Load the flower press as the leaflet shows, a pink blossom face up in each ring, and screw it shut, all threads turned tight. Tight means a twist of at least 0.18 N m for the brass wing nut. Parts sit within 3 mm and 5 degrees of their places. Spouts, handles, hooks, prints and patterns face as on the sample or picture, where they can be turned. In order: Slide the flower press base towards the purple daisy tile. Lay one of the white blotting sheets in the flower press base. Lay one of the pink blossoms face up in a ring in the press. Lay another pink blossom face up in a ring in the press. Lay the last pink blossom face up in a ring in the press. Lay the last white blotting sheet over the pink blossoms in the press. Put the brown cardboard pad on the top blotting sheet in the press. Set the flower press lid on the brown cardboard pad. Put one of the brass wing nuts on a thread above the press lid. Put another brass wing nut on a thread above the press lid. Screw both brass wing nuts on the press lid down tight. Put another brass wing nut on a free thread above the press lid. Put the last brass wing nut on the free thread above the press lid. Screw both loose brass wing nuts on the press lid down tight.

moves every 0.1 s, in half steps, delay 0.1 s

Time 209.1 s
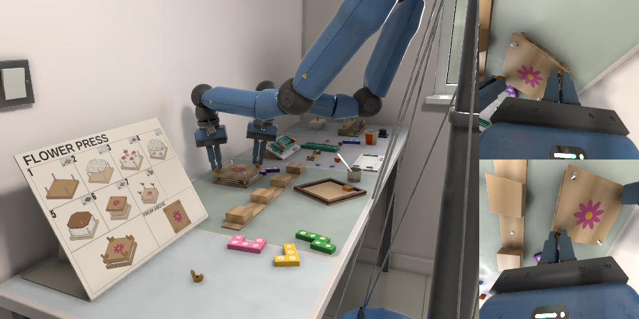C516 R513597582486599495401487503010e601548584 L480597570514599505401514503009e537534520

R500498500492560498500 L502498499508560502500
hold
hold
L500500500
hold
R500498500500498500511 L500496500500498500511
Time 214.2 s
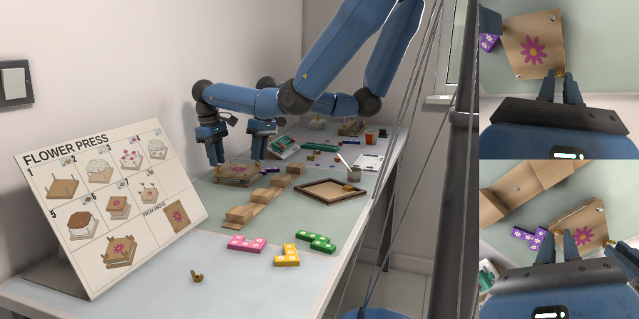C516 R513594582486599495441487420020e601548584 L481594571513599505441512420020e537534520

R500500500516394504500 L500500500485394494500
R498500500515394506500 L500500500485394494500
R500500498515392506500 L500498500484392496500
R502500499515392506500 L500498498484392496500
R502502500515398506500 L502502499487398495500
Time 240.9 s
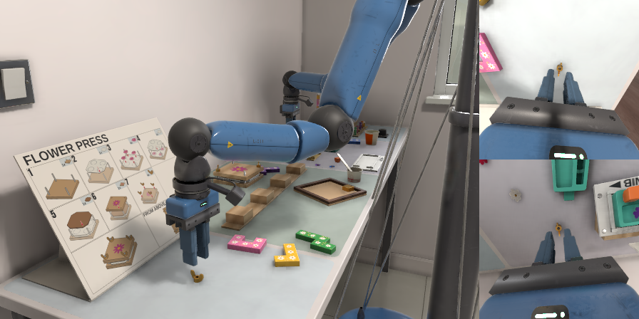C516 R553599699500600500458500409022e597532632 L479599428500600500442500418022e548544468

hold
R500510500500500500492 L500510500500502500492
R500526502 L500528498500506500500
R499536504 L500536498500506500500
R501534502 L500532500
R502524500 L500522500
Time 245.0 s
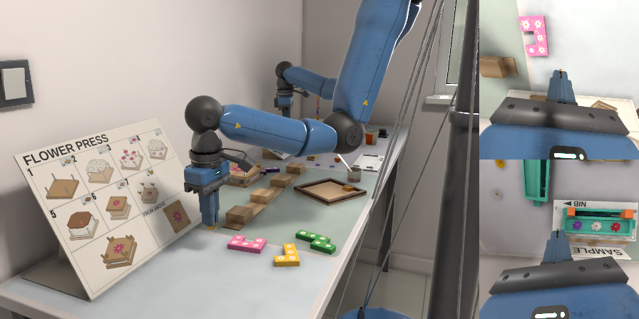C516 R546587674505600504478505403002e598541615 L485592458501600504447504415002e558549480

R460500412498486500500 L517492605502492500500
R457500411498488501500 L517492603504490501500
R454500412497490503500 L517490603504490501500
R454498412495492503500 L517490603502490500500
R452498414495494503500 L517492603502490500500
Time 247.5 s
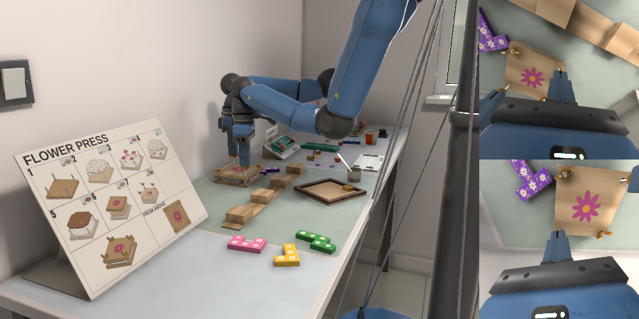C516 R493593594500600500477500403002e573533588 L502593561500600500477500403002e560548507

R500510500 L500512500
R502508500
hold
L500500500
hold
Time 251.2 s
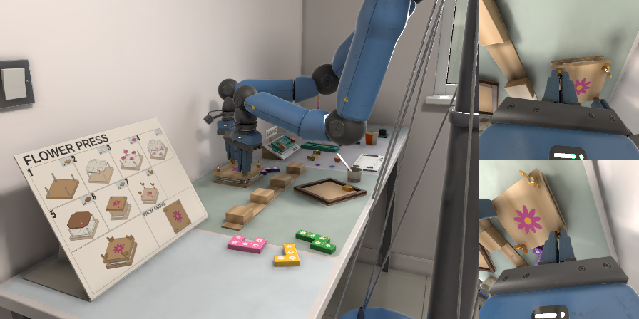C516 R493597594504599486428512568009e569530592 L502597561496599514428487568009e565550501

R500480500498432510500 L498480500502432490500
R502494500497406512500 L500494500503406486500
R502500500497396514500 L500500500504396484500
R500500500494394515500 L500500500504394484500
R500500500494392515500 L500498500504392484500
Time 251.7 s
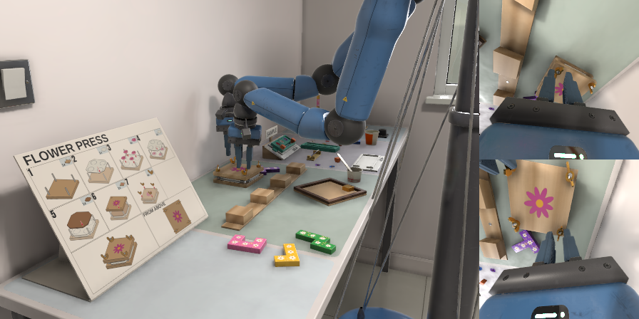C516 R493593595504599486400505506020e570531592 L502594561496599514400495505020e564550502

R500498500496392516500 L502498500504392484500
R500498500496394516500 L502500500504394484500
R502500499497394514500 L500500500503394486500
R500500500497392514500 L500500500503392486500
R500500500496392516500 L500500500506392485500
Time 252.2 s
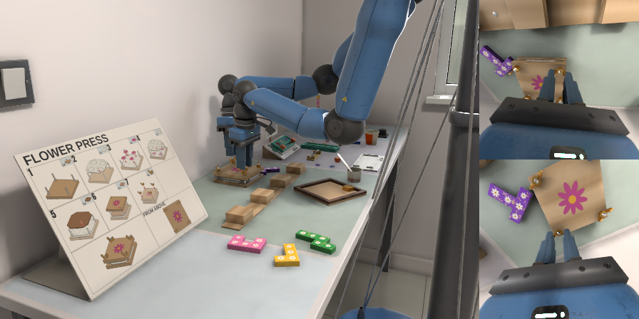C516 R493593594504599486444490418020e570530592 L502594561496599514444509418020e564550502

R500498500496392516500 L500500498506392485500
R500498500496394516500 L500498498504394484500
R500498500496394516500 L500498500504394484500
R502502500497398514500 L500502500503398486500
R502514500498422510500 L500514500502422490500
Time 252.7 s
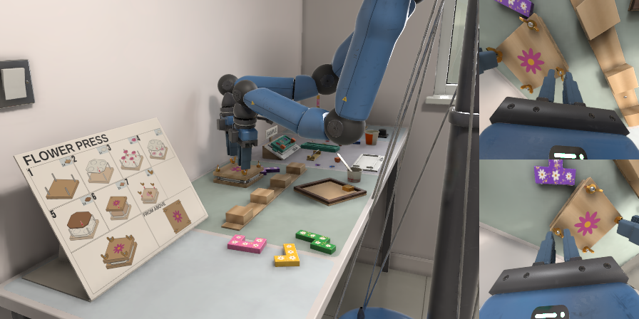C516 R493593594504599486533485407020e570530592 L502593561496599514533514407020e564550502

R500524500499458506497 L502524500503458495497
R498518500500520498500 L502516500501520502500
R500504498502576490500 L500504500498576510500
R500498500503600486497 L500500500496600516500
R500500500504602484500 L500500500496602516500
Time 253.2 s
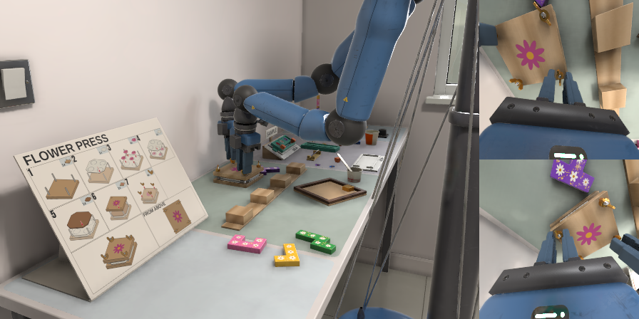C516 R493597594504599486551486415017e569530592 L502597561496599514551514415020e564550502

R500500500504602484497 L500500500494602515497
R500500500505604487500 L500500500494604515500
R502500500505604487500 L500500498495604513497
R500500500504604484500 L500500498497604514500
R500500500504604484500 L500500500497604514500
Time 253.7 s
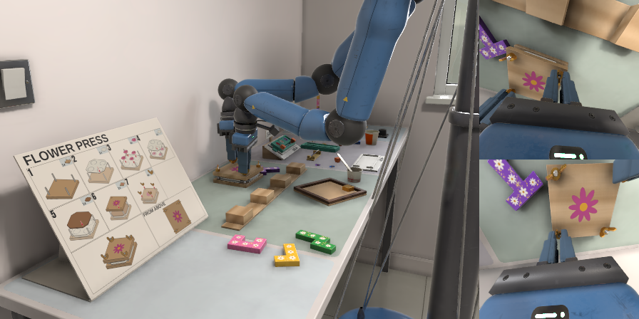C516 R493597594504599486456489411011e570530592 L502597561496599514456511411011e564550502

R500500500503604486500 L500500500496602516500
R502500500503602486503 L500500500496602516500
R502500500503602486500 L500500500494604515500
R500500500504604484500 L500500500494604515503
R500500500504604484500 L500498500496604516497
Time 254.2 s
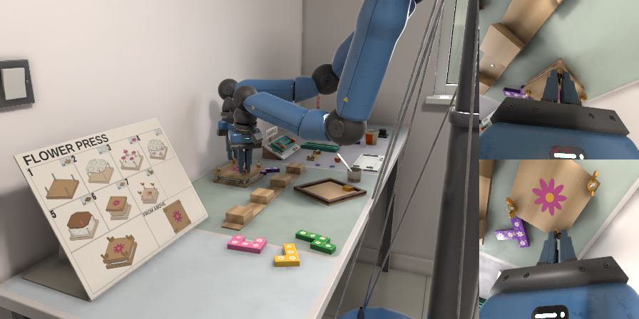C516 R493597594504599486401502488011e570530592 L502597561496599514401497489011e564550502

R498498500505604487497 L500498500497604514500
R500496500505594489506 L500496500497592512509
R500486500501542494500 L502486500499542506500
R500476500500484502500 L502476500500486498500
R500480500498436510500 L500482500502438492500
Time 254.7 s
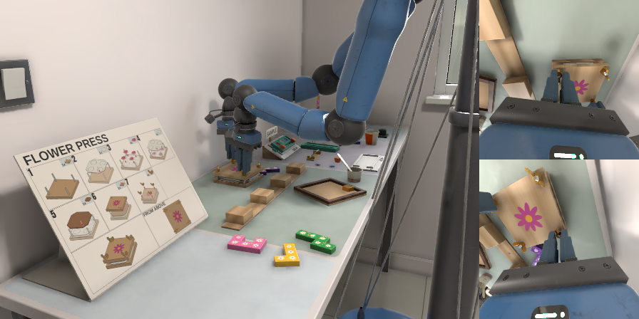C516 R493596594504599486423512563011e570531592 L502596561496599514423488563006e564550502

R502494500497406514500 L500494500503406488500
R502500500497396514500 L500500498504394484500
R500500500497394514500 L500500500504392484500
R500500498495392513500 L500500500504392484500
R500500498495392513500 L500500500506392485500
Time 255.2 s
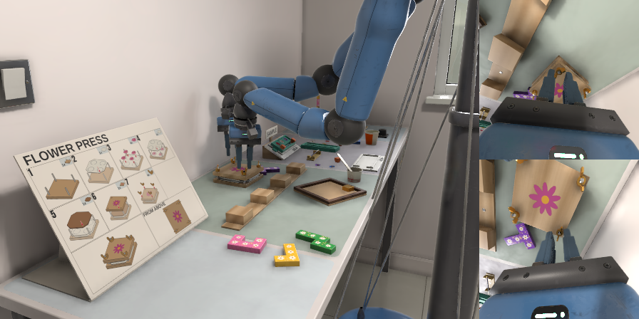C516 R493593595504599486400503496020e570531592 L502594561496599514400497495020e564550502

R500498500496392516500 L500500498506392485500
R500498500496392516500 L502498500504394484500
R502500500496392516500 L502498500504394484500
R500500500496394516500 L500500500504392484500
R500500500496394516500 L500500500504392484500
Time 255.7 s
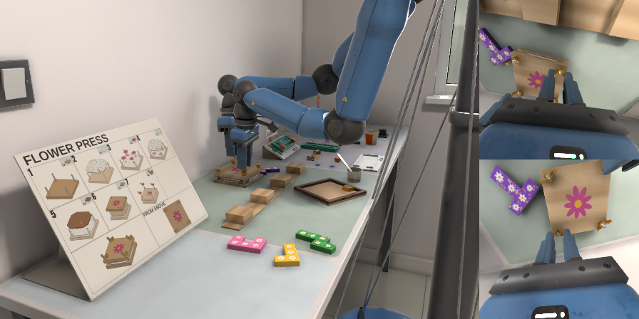C516 R493593594504599486463488408020e570530592 L502594561496599514462512408020e564550502

R500500500497392514500 L500500500503392486500
R500500500497392514500 L500500500503392486500
R500500500497398514500 L500502500506398485500
R500512500497422512500 L500512500505422489500
R500524500497458505497 L500522498501458494497
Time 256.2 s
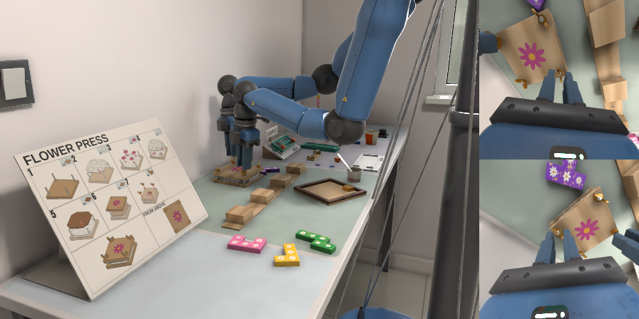C516 R493594595504599486559486421020e569530592 L502594561496599514560514421020e564550502

R500518500500520498500 L500516500499520504500
R500504500504576491500 L500506500497576512500
R502500499503600486500 L502500500497600514500
R500498500503602486500 L502498500497604514500
R500500500504604484497 L500500500494604515497
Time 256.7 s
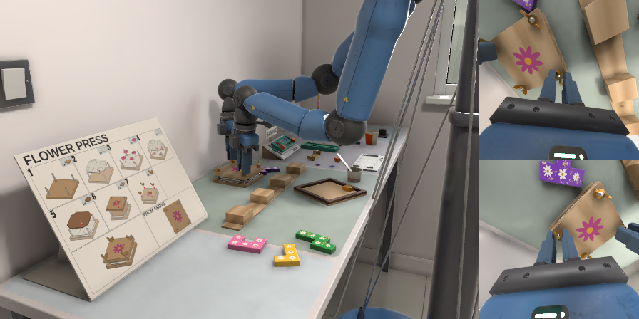C516 R493597594504599486533485407017e569530592 L502597561496599514534515407017e564550502

R500500500504604484500 L500500500494604515500
R500500500503604486497 L500500500497604514497
R500498500503604486500 L500498500497604514500
R502498500504604484500 L500498500496604516500
R500498500504602484500 L500498500496602516500
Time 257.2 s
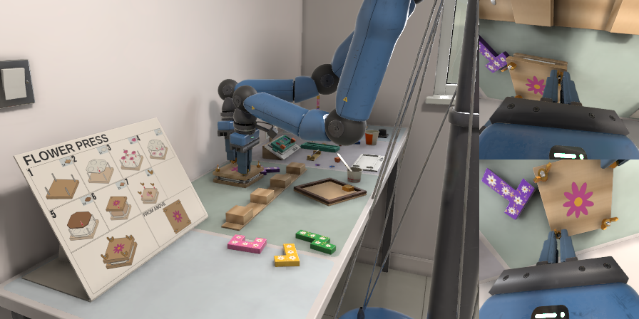C516 R493597595504599486438491422011e569530592 L502597561496599514438509422011e564550502

R500498498503602486500 L500500500496602516500
R500498498505604487500 L500500500496604516500
R500500500504604484503 L502500500497604514503
R500500500504604484497 L502498500495604513500
R500500500503604486500 L500498500494604515497
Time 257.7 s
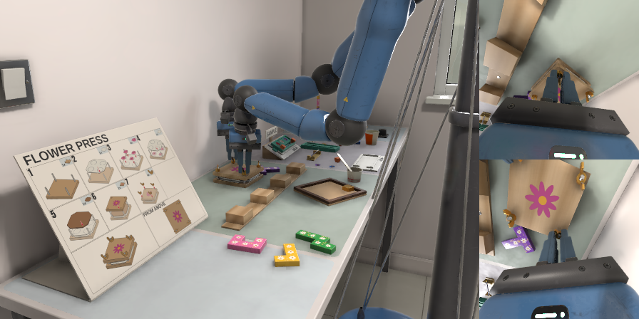C516 R493597594504599486401506509012e569530592 L502597561496599514401495509011e564550502

R500500500505596489500 L500500500497596514500
R502500500502558492508 L500500498498558508497
R500498500501520496500 L500500498499520504500
hold
hold
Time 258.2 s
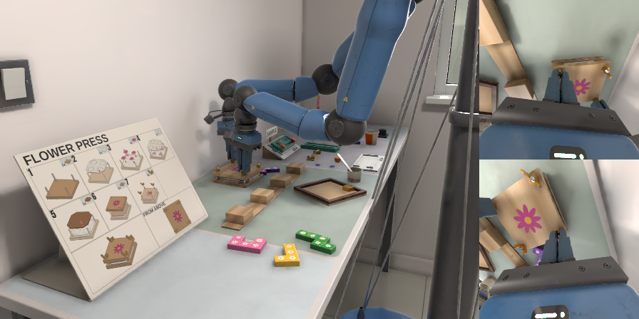C516 R493597594504599486427513567007e569530592 L502597561496599514427488568007e564550502

hold
hold
R502488500500484502511 L500486500500484498508
R502476500499462506500 L498474500501462494500
R502480500498432510500 L498480500502432490500
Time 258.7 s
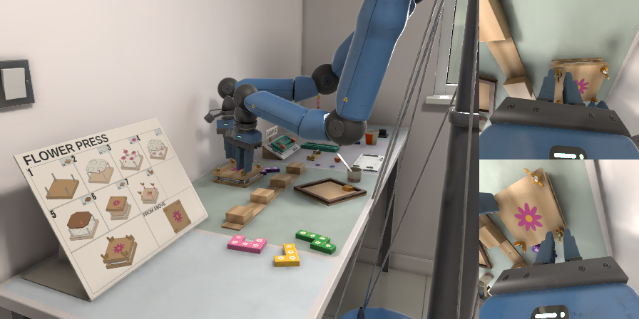C516 R493595595504599486422512561020e569530592 L502595561496599514422488561020e564550502

R500494500497406514500 L498494500505406487500
R500500498495396513500 L500500500506396485500
R500500498495394513500 L500500500504394484500
R500498500496394516500 L500498500504394484500
R500498500496392516500 L502500500504392484500
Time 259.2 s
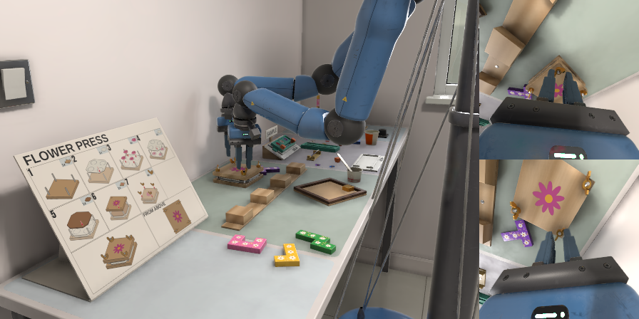C516 R493594594504599486401502485020e570530592 L501594561496599514401498485020e564550502

R502500500496392516500 L502500499504392484500
R500500500496392516500 L500500498504392484500
R500500500496394516500 L500498500504394484500
R500500500497392514500 L500498500504394484500
R502500500497392514500 L500500500503392486500
